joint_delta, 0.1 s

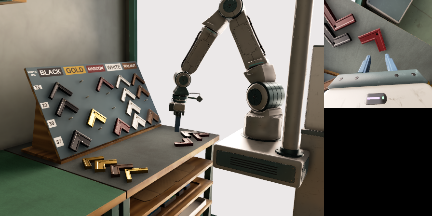R joints 23 24 35 134 -35 25 8, 428 47 82, 8 1 -100, -53 85 -4, 42. Torso joints 510. Camera -277 1203 449, 55 -81 -20, -82 -57 1

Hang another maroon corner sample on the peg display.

R519537515516458514409500
